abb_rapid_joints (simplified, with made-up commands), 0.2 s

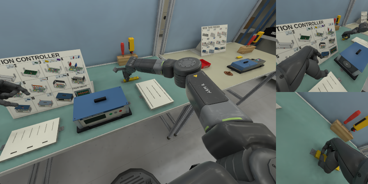R joints 94 25 -108 57 72 -43 46, 710 -194 14, 5 0 -100, 100 1 5, 0, tips 18 36 106, 19 55 108, 7 44 67, -10 41 60, -22 40 54. L joints 96 64 -89 73 133 -63 -5, 545 314 175, -22 -60 -77, -94 33 0, 30, tips 15 -15 124, 15 -78 126, 6 -44 74, -10 -40 66, -22 -38 59. Torso joints 268. Base. Camera 101 -31 501, 65 -29 -70, -38 -92 2
T_ROB_R: MoveAbsJ [93.7,24.9,-108.4,57.0,71.8,-42.6,45.8], v10, fine, tool0;
T_ROB_R: g_MoveTo 0.0;
T_ROB_R: Set_thumb [17.5,35.6,105.8];
T_ROB_R: Set_index [19.4,54.9,107.8];
T_ROB_R: Set_middle [6.6,44.0,67.1];
T_ROB_R: Set_ring [-9.8,40.7,60.0];
T_ROB_R: Set_little [-21.6,40.5,53.9];
T_ROB_L: MoveAbsJ [96.2,63.8,-88.6,73.5,133.2,-62.6,-5.4], v10, fine, tool0;
T_ROB_L: g_MoveTo 30.5;
T_ROB_L: Set_thumb [14.7,-15.5,124.2];
T_ROB_L: Set_index [14.6,-78.2,125.7];
T_ROB_L: Set_middle [5.8,-43.6,73.8];
T_ROB_L: Set_ring [-9.8,-40.3,66.0];
T_ROB_L: Set_little [-21.5,-38.5,59.1];
Set_torso [268.4];
Set_base [0.0,0.0,0.0];

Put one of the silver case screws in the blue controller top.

T_ROB_R: MoveAbsJ [93.8,24.8,-108.3,56.8,72.1,-42.7,45.4], v10, fine, tool0;
T_ROB_R: g_MoveTo 0.4;
T_ROB_R: Set_thumb [18.3,38.0,104.8];
T_ROB_R: Set_index [19.7,52.1,106.5];
T_ROB_R: Set_middle [6.6,44.0,66.0];
T_ROB_R: Set_ring [-9.8,41.0,59.8];
T_ROB_R: Set_little [-21.3,40.5,54.4];
T_ROB_L: g_MoveTo 30.4;
T_ROB_L: Set_thumb [14.7,-14.9,124.2];
T_ROB_L: Set_index [14.5,-78.0,125.7];
T_ROB_L: Set_middle [5.8,-44.1,73.2];
T_ROB_L: Set_ring [-9.8,-40.4,65.9];
T_ROB_L: Set_little [-20.9,-38.8,58.9];
